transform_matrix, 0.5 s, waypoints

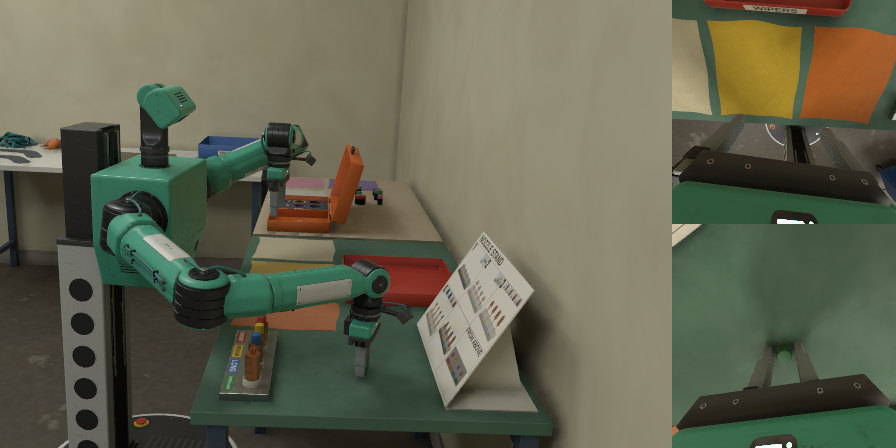R 642 -332 16, 0 0 -100, -18 -98 0, 30. L 351 181 239, 0 0 -100, 0 -100 0, 110. Base. Camera 684 -1715 713, -8 96 -26, 99 10 5
right matrix: 0.984 -0.180 -0.005 0.642 -0.180 -0.984 -0.003 -0.332 -0.004 0.004 -1.000 0.016; gripper: 0.030
left matrix: 1.000 0.001 -0.002 0.351 0.001 -1.000 0.001 0.181 -0.002 -0.001 -1.000 0.239; gripper: 0.110
base: 0.000 0.000 0.000

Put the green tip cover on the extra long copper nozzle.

right matrix: 0.984 -0.180 -0.009 0.642 -0.180 -0.984 -0.003 -0.331 -0.008 0.004 -1.000 0.015; gripper: 0.015
left matrix: 1.000 0.000 -0.001 0.351 0.000 -1.000 0.001 0.181 -0.001 -0.001 -1.000 0.239
